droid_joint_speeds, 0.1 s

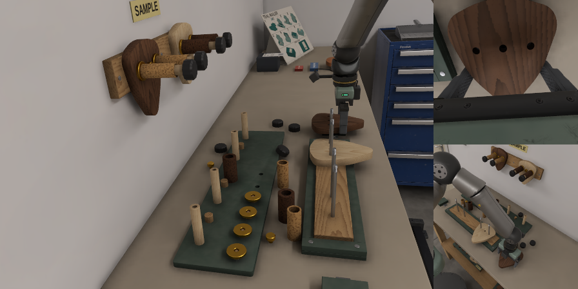R joints 19 33 -34 113 27 42 -70, 362 -338 35, 0 0 -100, 0 -100 0, 107. Torso joints 533. Base. Camera 430 763 482, 27 -87 -42, -96 -26 -9

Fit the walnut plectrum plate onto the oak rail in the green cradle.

[-0.03, -0.06, -0.04, -0.01, -0.05, 0.06, 0.04, 0.12, 0.000, 0.000, 0.000, 0.00]
